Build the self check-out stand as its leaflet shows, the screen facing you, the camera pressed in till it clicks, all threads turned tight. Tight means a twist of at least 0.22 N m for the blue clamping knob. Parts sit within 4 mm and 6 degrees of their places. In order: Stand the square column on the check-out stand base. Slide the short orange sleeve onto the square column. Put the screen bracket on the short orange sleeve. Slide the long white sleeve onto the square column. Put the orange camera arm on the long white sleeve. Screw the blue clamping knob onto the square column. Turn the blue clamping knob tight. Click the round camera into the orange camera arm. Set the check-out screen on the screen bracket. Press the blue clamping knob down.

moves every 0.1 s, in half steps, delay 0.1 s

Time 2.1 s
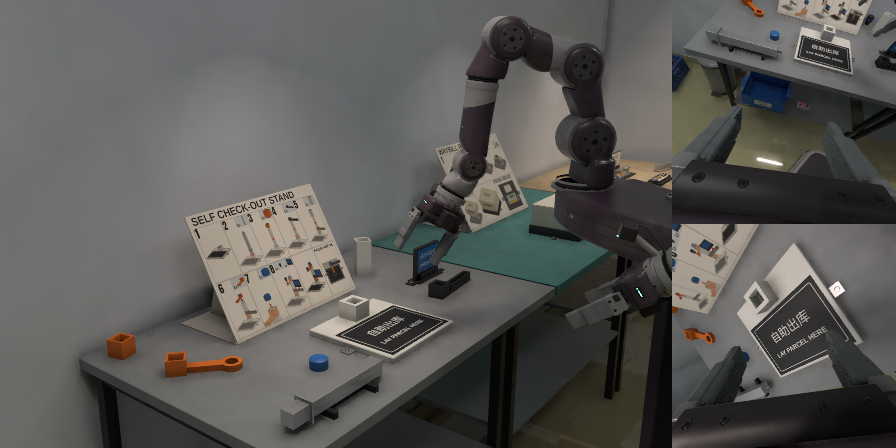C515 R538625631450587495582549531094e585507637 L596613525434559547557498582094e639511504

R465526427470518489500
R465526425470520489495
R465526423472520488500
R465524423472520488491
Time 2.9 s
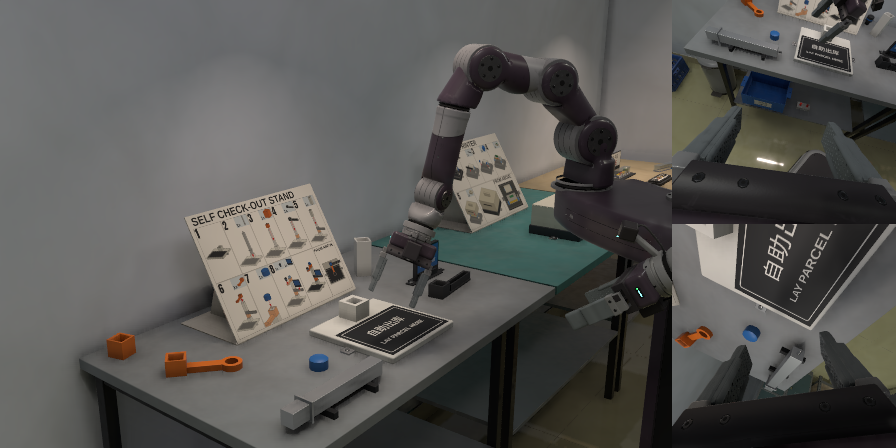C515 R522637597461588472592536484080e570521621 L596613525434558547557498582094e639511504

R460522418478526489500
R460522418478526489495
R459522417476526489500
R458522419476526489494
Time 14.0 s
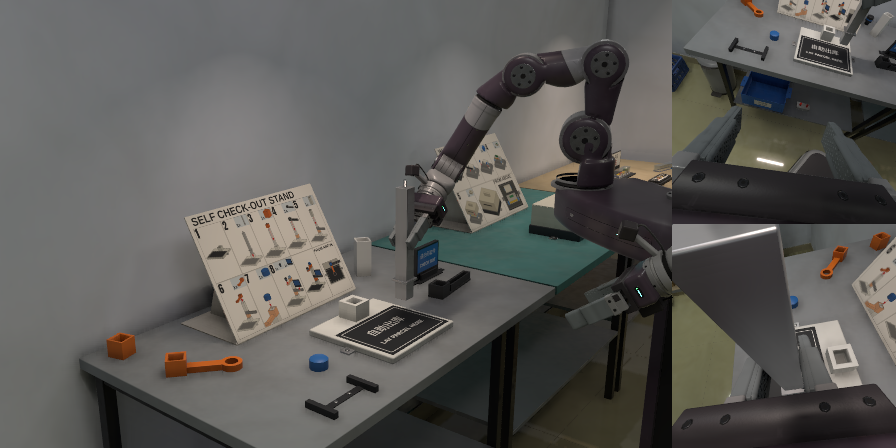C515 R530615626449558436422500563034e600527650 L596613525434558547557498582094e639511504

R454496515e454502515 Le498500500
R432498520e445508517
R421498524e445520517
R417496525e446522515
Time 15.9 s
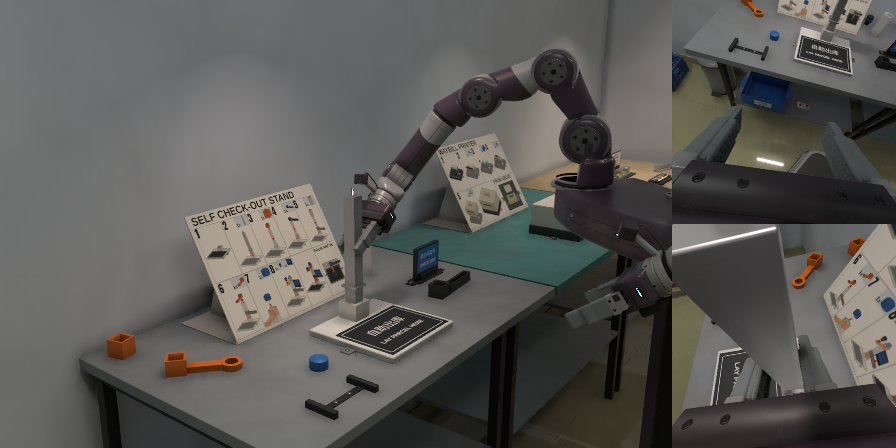C515 R502621634448557436422500563034e578538656 L596613525434558547557498582094e639511505

hold
hold
R504514501
R504528501
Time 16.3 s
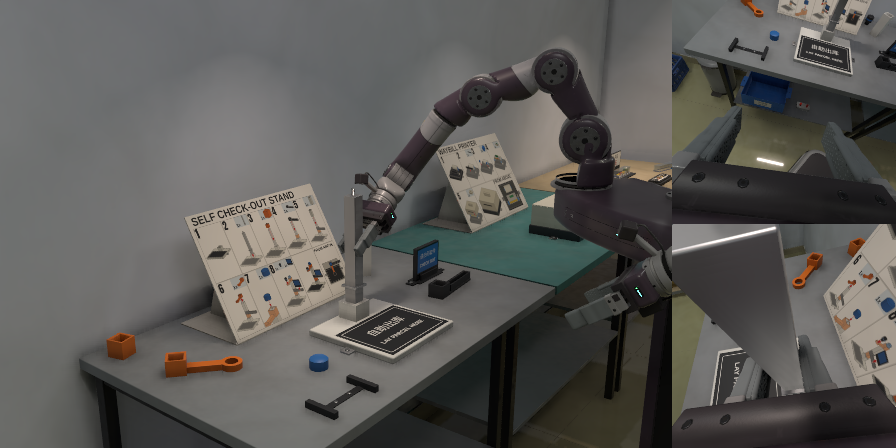C515 R502621634448557436422500563034e578538656 L596613525434558547557498582094e639511505

R504530501
R502522498
R502516498
R504512501
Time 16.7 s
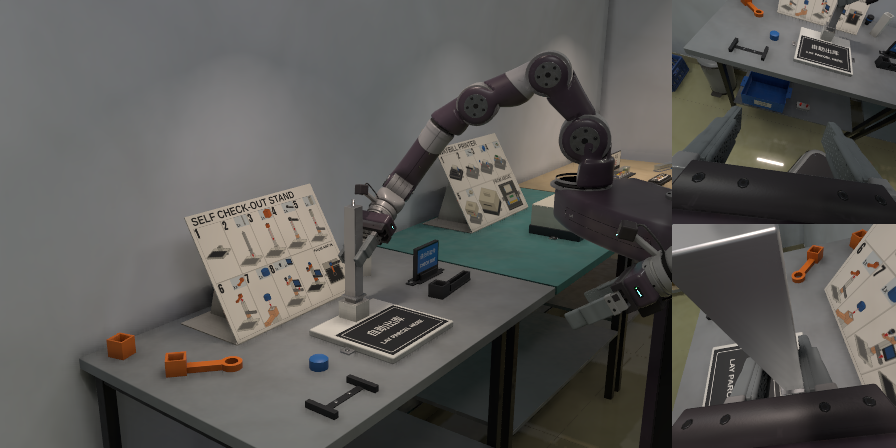C515 R502627633448557436422500563034e577543657 L596613525434559547557498582094e639511505

R504506501
hold
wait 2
R504500499
R504504499
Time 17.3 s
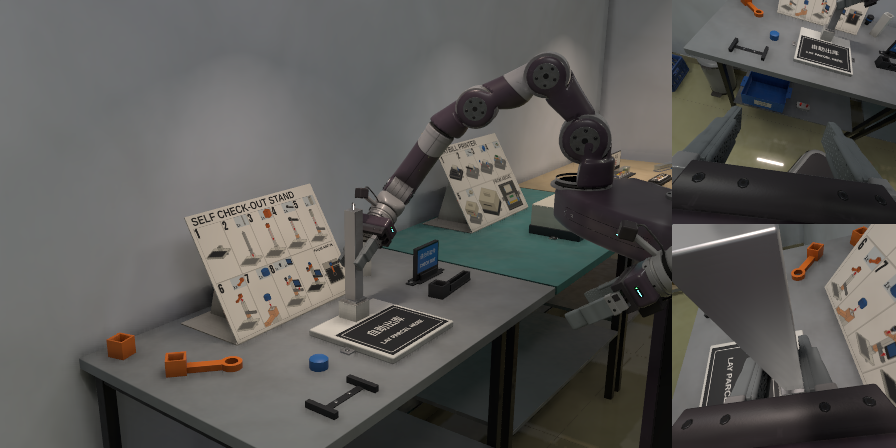C515 R502629634448557436422500563034e576545657 L596613525434558547557498582094e639511505

hold
hold
R502504500
hold
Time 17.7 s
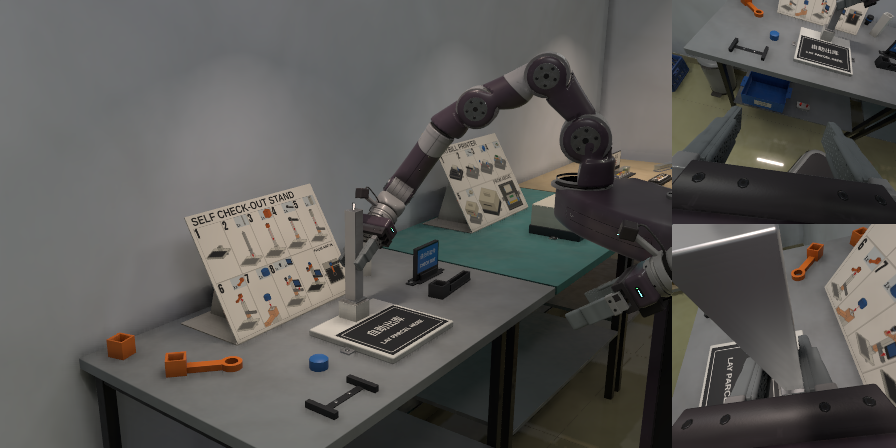C515 R502629634448557436422500563034e576545657 L596613525434558547557498582094e639511505

R502504498500500500528
R502502498
R502496500
hold
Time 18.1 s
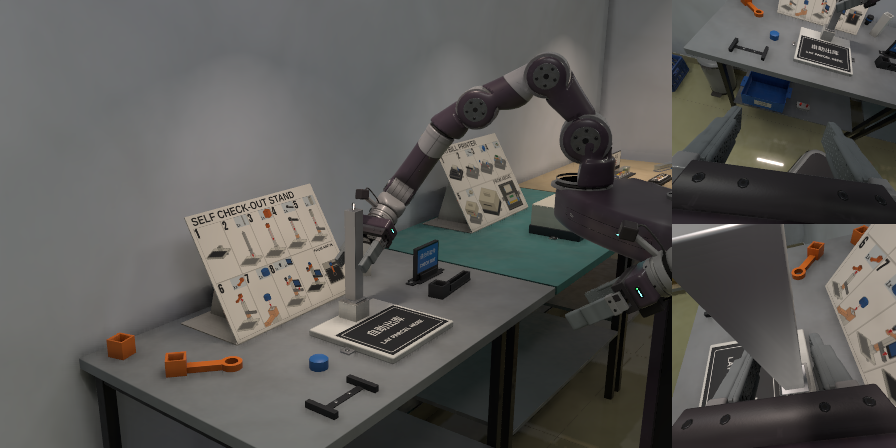C515 R502630633448557436422500563062e576545657 L596613525434558547557498582094e639511505

hold
hold
hold
hold
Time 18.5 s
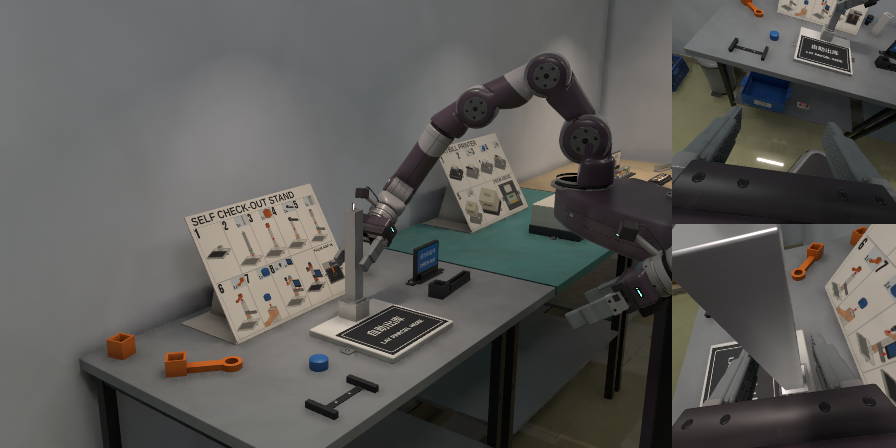C515 R502629634448557436422500563062e576545657 L596613525434558547557498582094e639511505

R510490510 L505504477500492498500
R518480520 L511512451499484496500
R527470528 L516518426499474494500
R530466533 L518522408500468492500
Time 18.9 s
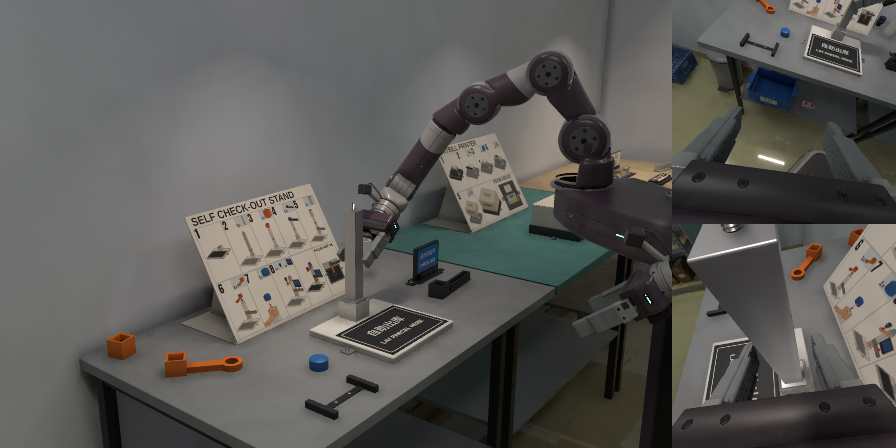C515 R505627637448557436422500563062e577543658 L597615518432560541550497587094e641511503

R524470530 L518524398500466490500
R518478522 L518524396498464489500
R510488512 L518526396498464489500
L520526396498464489500
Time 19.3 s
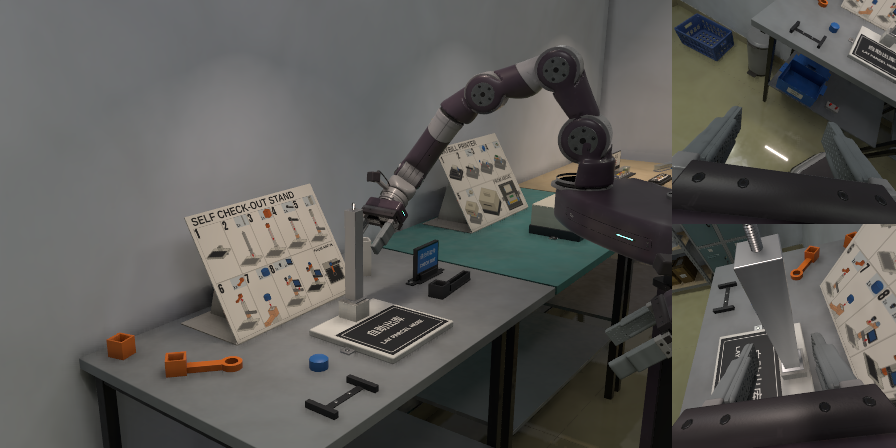C515 R509621642448557437422500563062e581537661 L601620496428565523526494596094e647515496

R502498500 L520524396498462489500
L521524394498462489500
L523524394498464489500
L522524396498464489500
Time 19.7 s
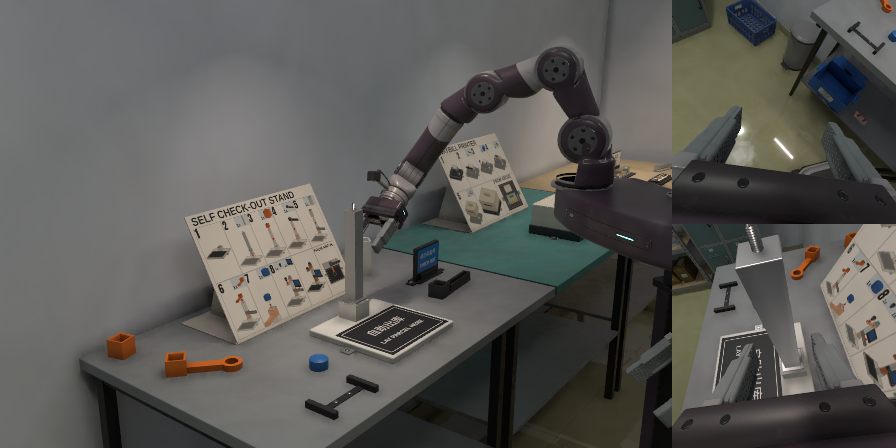C515 R510621642448557436422500563062e582537661 L605626473429570504499493600094e650519491

L522524398498462489500
L523522403498462491500
L522520407495462493500
L521520412495462493494
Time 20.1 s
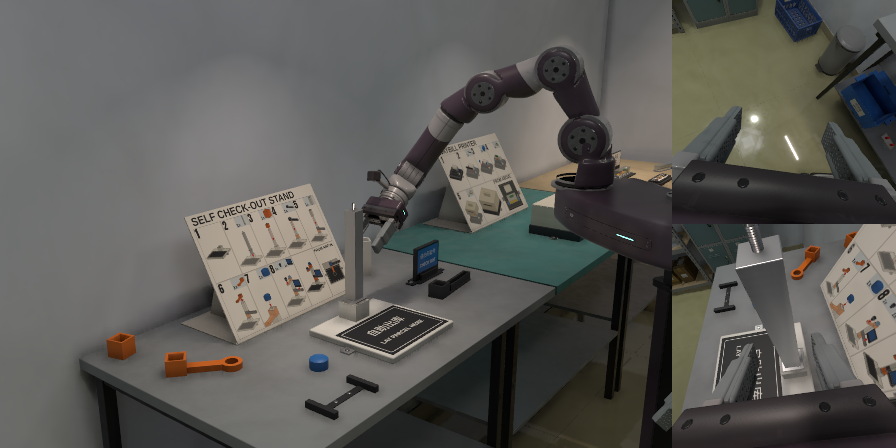C515 R509621642448557436422500563062e582537661 L609632451435575486472494596094e652524486

L522518419495462495500
L520516425495462497497
L521514431494462499500
L519514439494462501495
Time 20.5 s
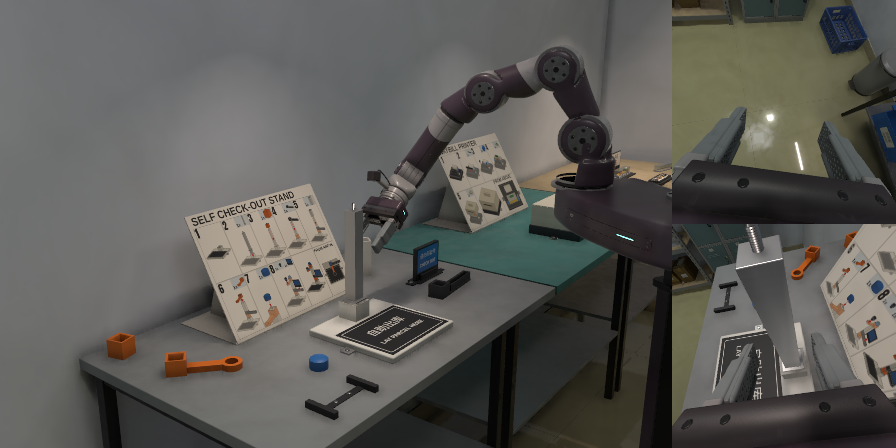C515 R509621642448557436422500563062e582537661 L613636434444576467447498585085e651529484

L518512445493462503500
L517512448491462504494
L518510453491464504500
L520510455491464504496
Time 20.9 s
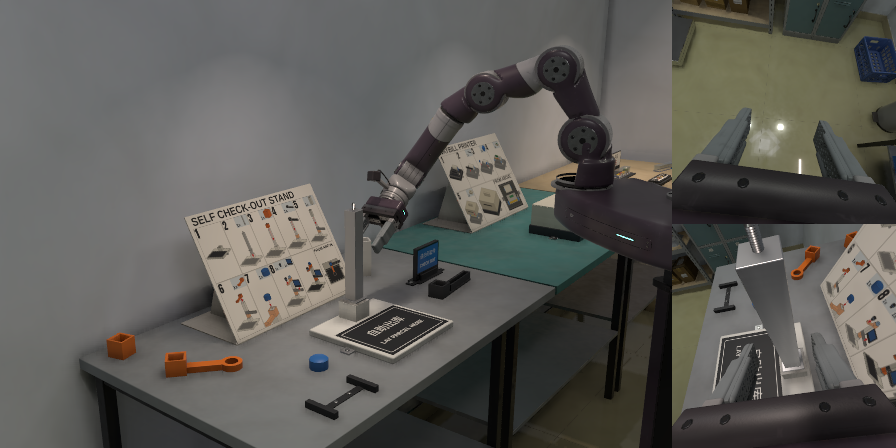C515 R509621642448557436422500563062e582537661 L617640422454573449426499567074e650535483

L519510457491464504500
L517510459491466502497e484526499
L515508468493472503500
L511504478495480503500
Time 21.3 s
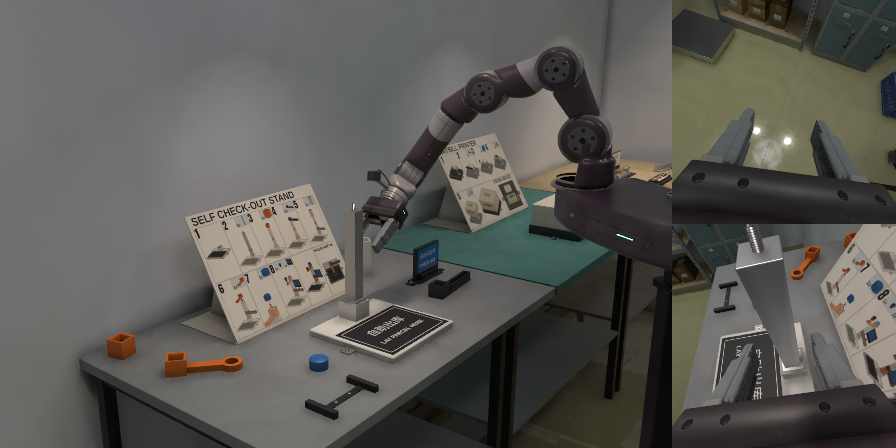C515 R509621642448557436422500563062e582537661 L620642412466568435412500547067e648542483

L506500489496488501500
hold
hold
R502498502 L500498500500500500500
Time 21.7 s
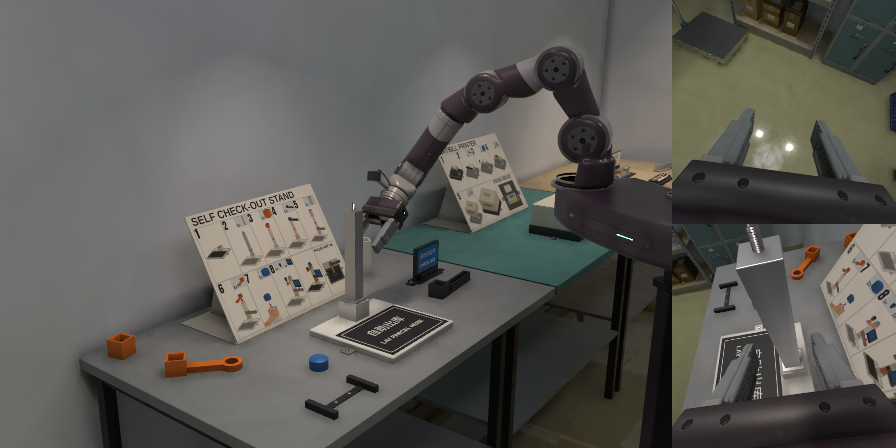C515 R510621642448557436422500563062e582537661 L621643410470567432408500540067e647544483

L502498500
hold
L502498502
hold
R502500502
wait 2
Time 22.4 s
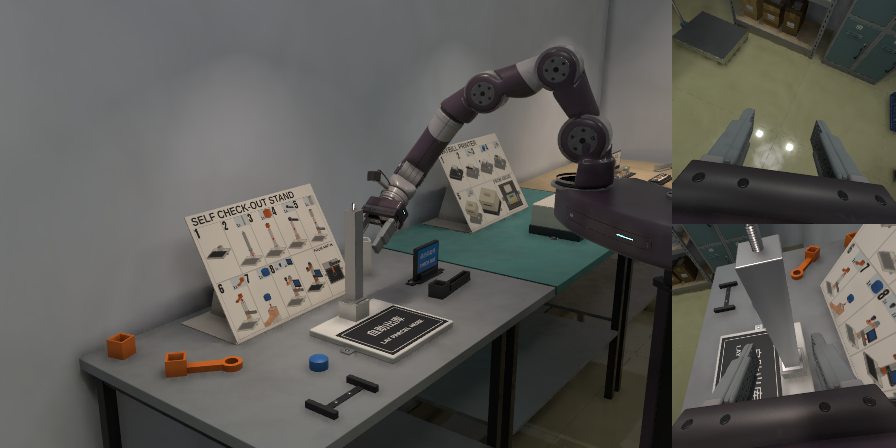C515 R510621642448557436422500563062e582537661 L621643410470567432408500540067e647544483

R502498502
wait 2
B500501499
B501502494
B503505487
B505508481
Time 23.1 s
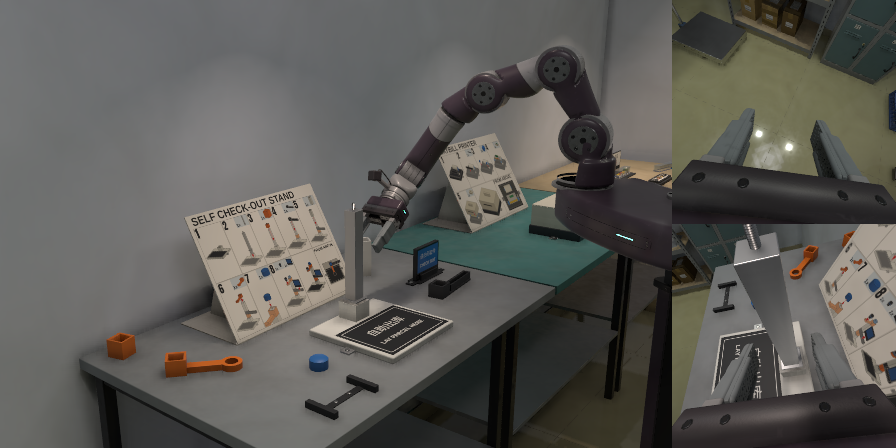C515 R510621644447557437423500564062e582537661 L619643410469567432409500541067e646544483

B506510475
B508513468
B510516461
B511518456
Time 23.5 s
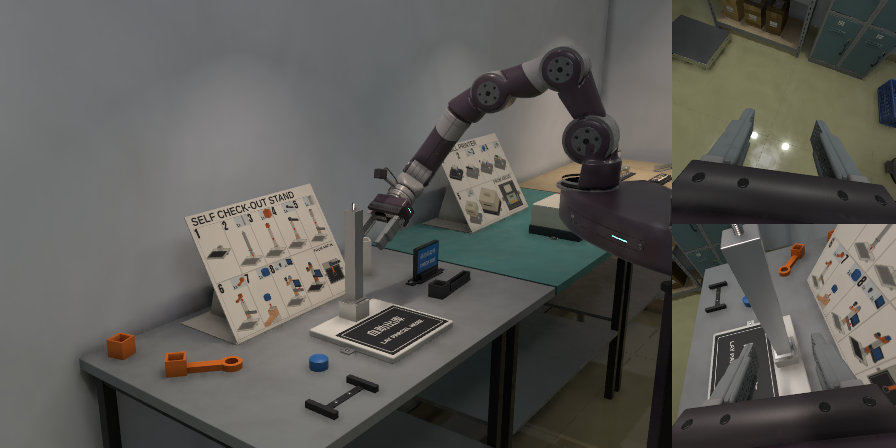C515 R513621651442557442429500570062e586537662 L601643408464567435413500549067e636544479

B512519450
B514521445
B515524440
B516526435
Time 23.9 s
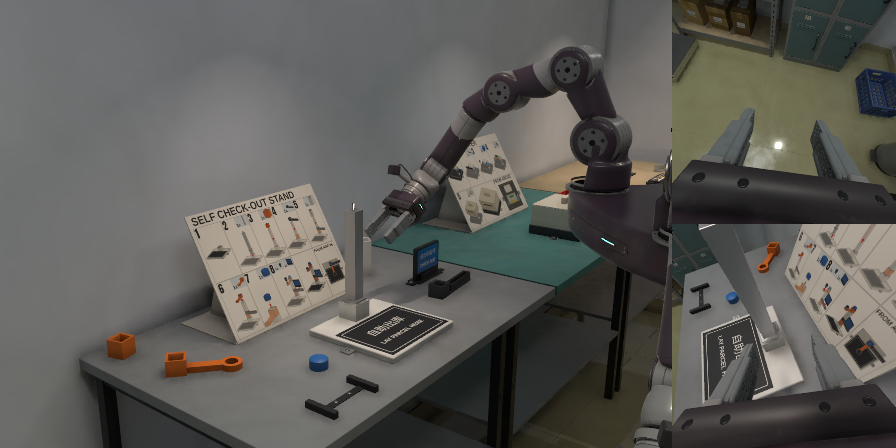C515 R520621663434557451441500580062e593537663 L570643410454567441421500562067e616544474

B518527431
B519528427
R500500502 B520530424
B521531421
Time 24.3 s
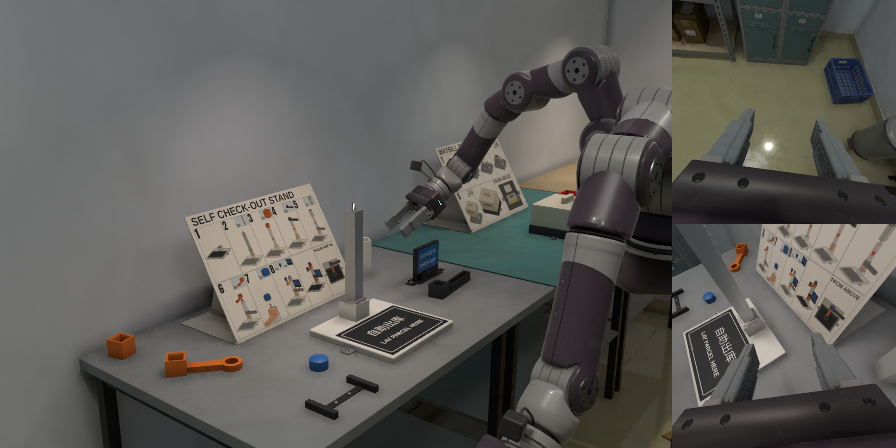C515 R533621678425557467459500591062e604537662 L527643420443567453436500577067e587544473

B521532419
B521532418
B522532415
B522532415
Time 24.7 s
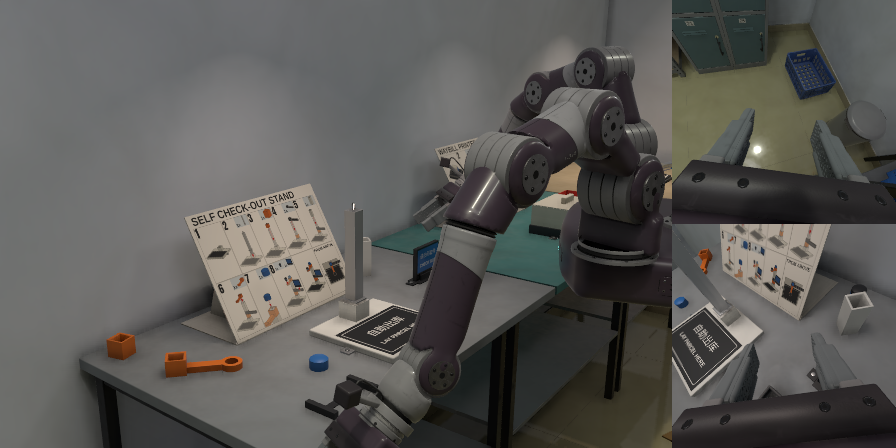C515 R551621691419557486483500598062e616537658 L482643442433567468457500590067e553544479

B522533416
B522533416
B522532416
B522532418
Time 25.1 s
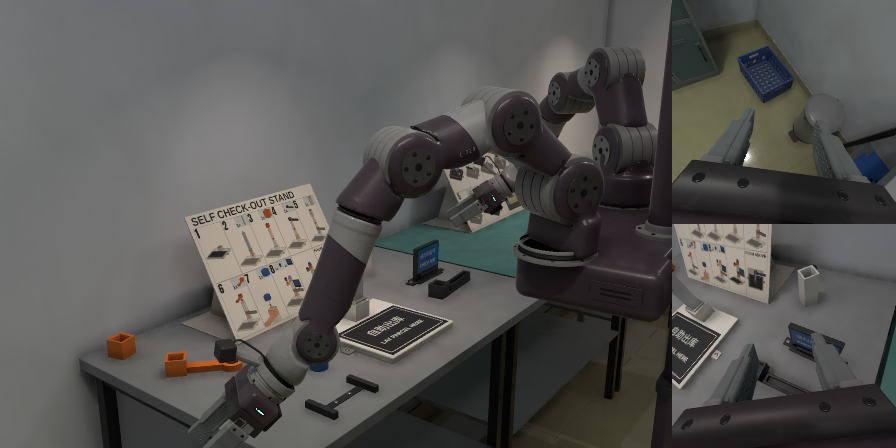C515 R572621700418557507508500600062e627537652 L442643477427567486482500598067e521544494

B521531421
B520530422
B519529425
B518528429
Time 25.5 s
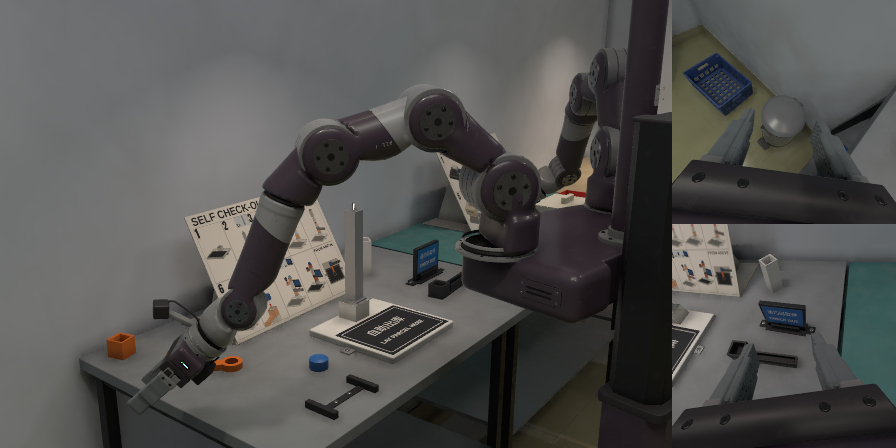C515 R594621703422557526532500595062e636537643 L414643517426567504506500600067e494544516

B517526433
B516524438
B515523443
B513521447
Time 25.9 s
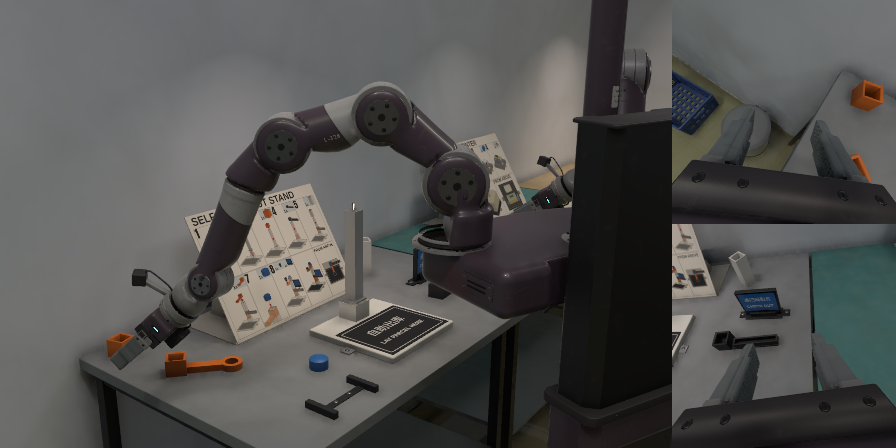C515 R612621701429557541550500587062e641537634 L399643555428567519525500597067e477544538

B511518453
B510517458
B509515464
B507512471
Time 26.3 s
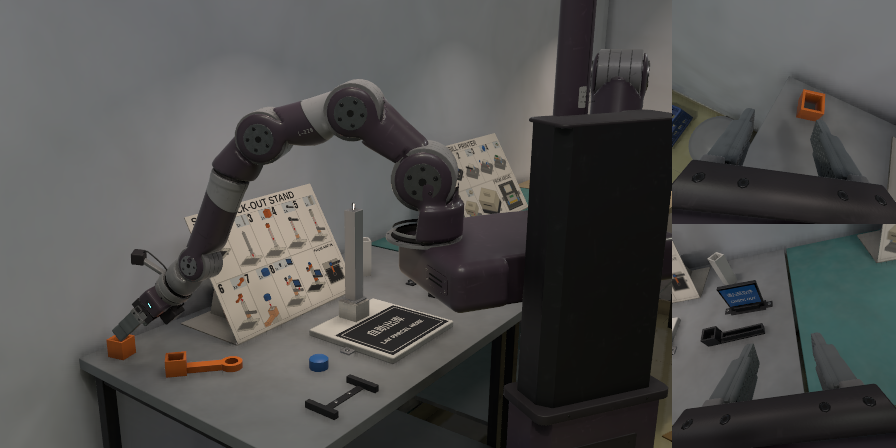C515 R624621698436557551562500579062e644537627 L393643582431567528538500592067e467544556

B506509478
B504506484
B502503490
hold
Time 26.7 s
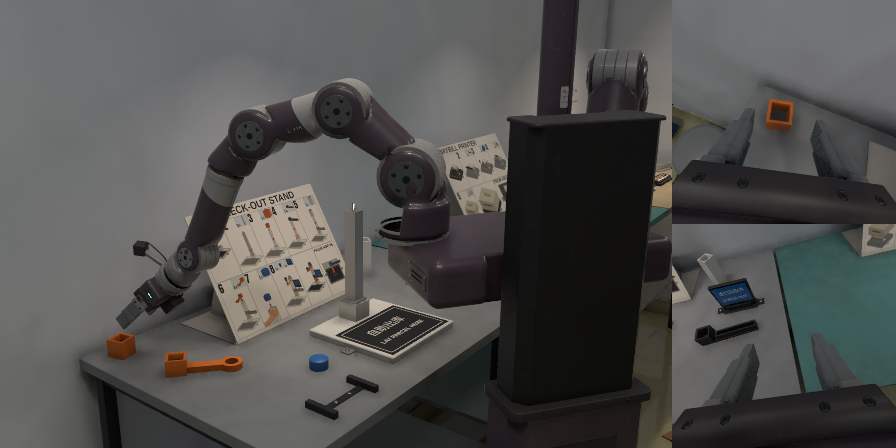C515 R629621696439557555566500575062e644537623 L391643595433567533544500590067e464544566

hold
hold
hold
L499514494
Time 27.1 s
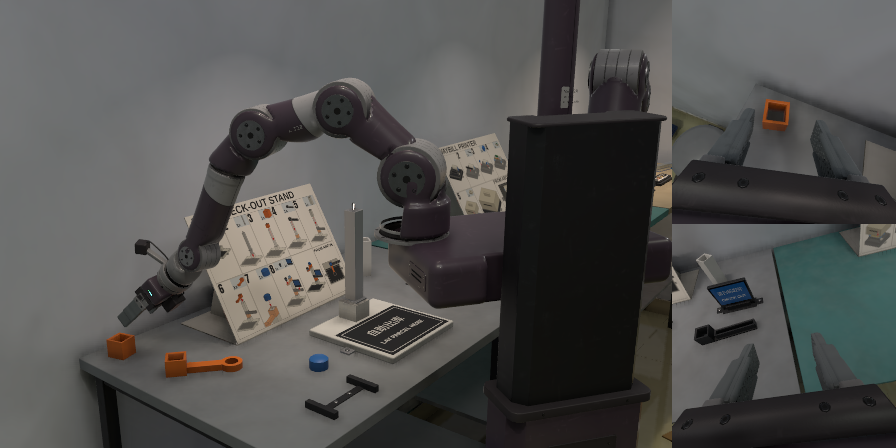C515 R630621696439557555567500575062e645537623 L392643595433567533544500590067e463544566

L497528487
L498532483
L497528485
L500516490500498500500
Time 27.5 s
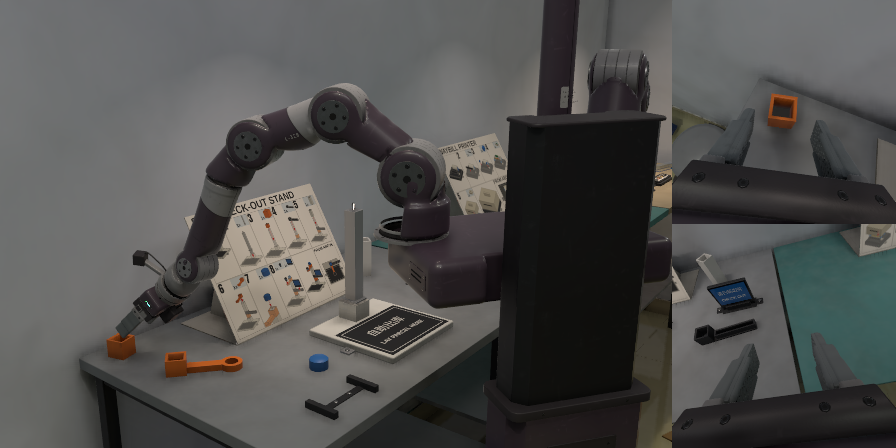C515 R629621696439557555567500575062e645537623 L391649593433567533544500590067e462548565

L501504496
hold
L502498498
hold
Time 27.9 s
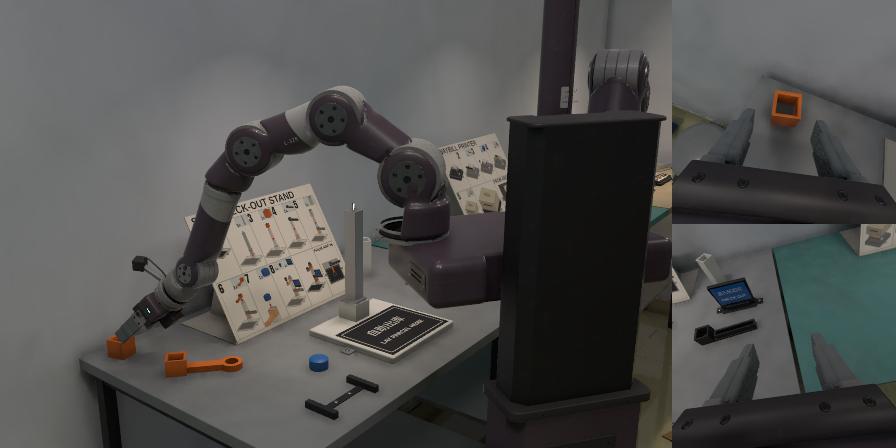C515 R630621696439557555567500575062e645537623 L391650592433567532544500590067e462551565

hold
hold
L503496497
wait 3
L488516508500498500500
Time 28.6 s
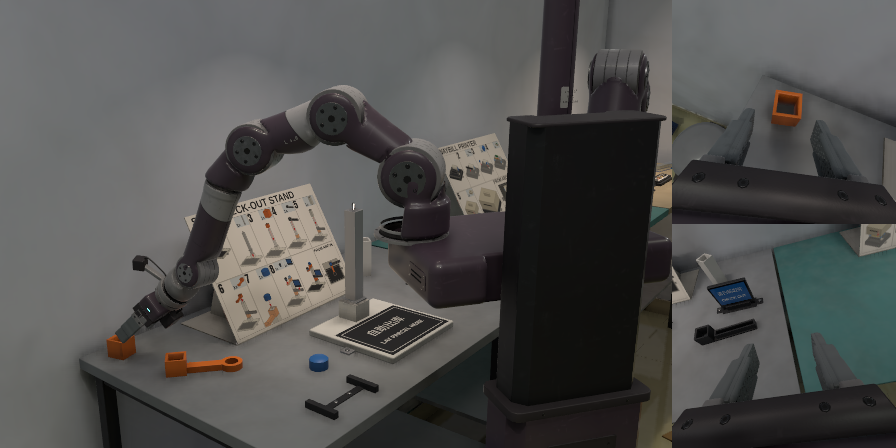C515 R630621696439557555567500575062e645537623 L391650592433567532544500590067e462550565

L474536517500494500500
L465544521
L461542520500498502500
L466534513
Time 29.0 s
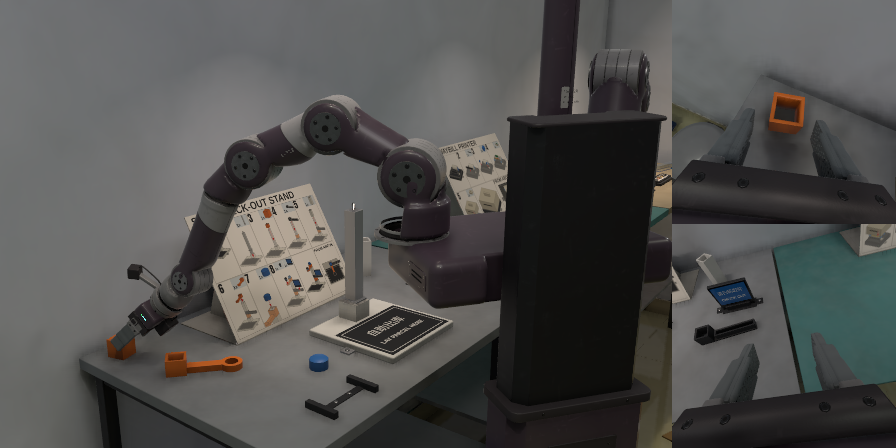C515 R630621696439557555567500575062e645537623 L386657595433567530541500591067e460559567

Re500498500 L476522509e503550503
L487508505
hold
hold
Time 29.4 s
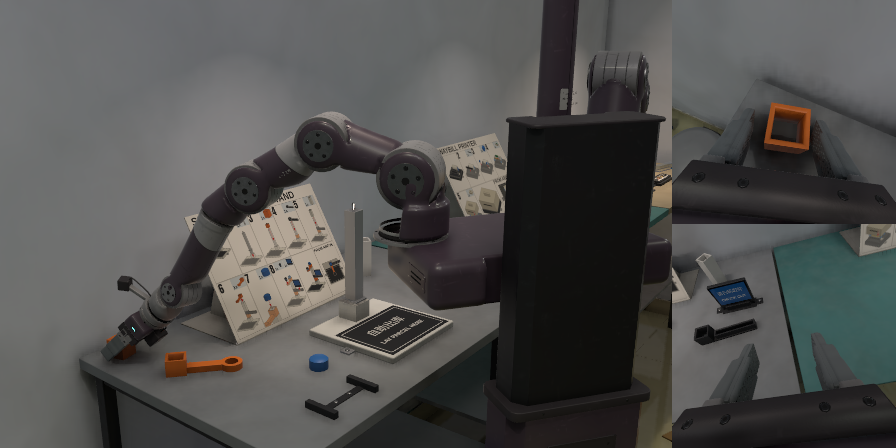C515 R629621696439557555567500575062e645537623 L380663598432567530541501591067e460569568

L502498498500500500460
L500498498500500500460
L500498498502500500460
L502500498502500500460
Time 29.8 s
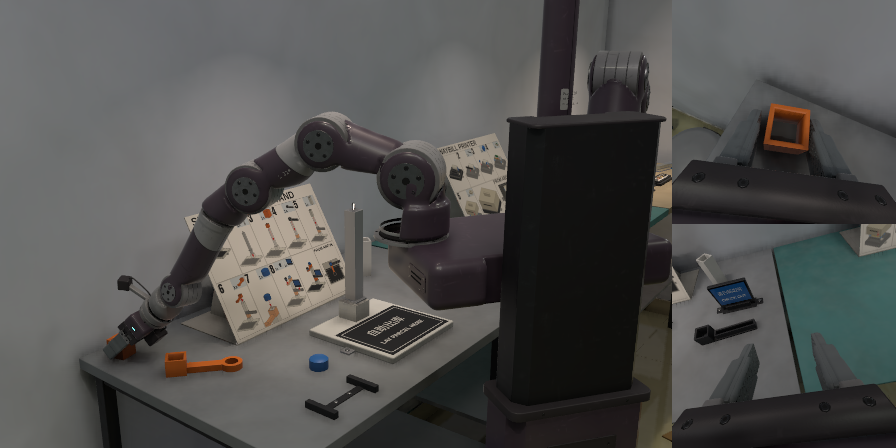C515 R629621696439557555567500575062e645537623 L380663598432567530541501591043e460569568

L502500498500498500490
L502500498500498500490
L502500498500500500490
L500500498500500500490
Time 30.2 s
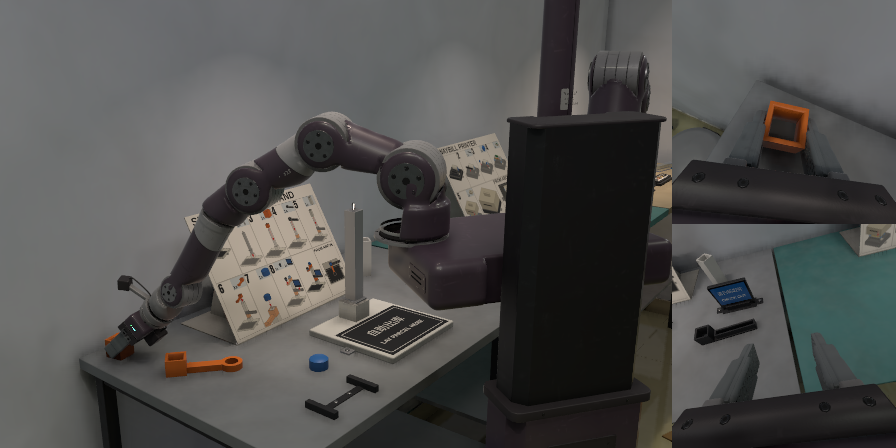C515 R630621696439557555567500575062e645537623 L380663598432566530540500591040e460569568

L500500498500500500490
L500500498500500500490
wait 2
L500476498
L504452499498502500500
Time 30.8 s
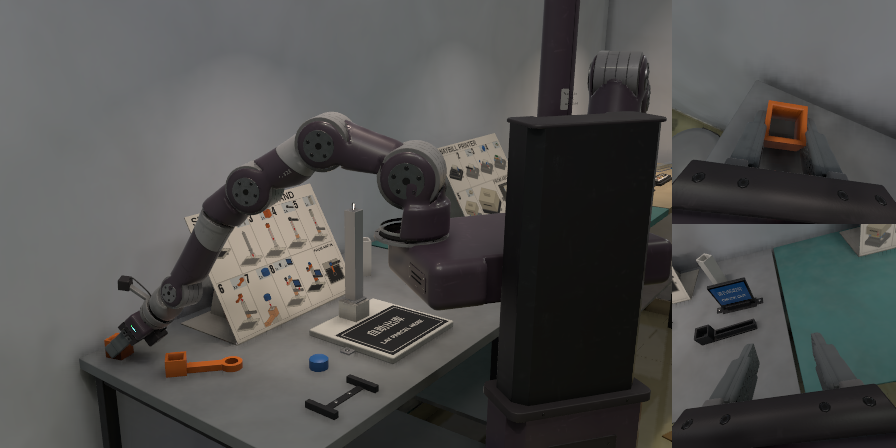C515 R630621696439557555567500575062e645537623 L380663598431566530541500591040e460569568

L522434503500510500500
L545434508500520500500
L567438510500530498500
L581446513500536498500
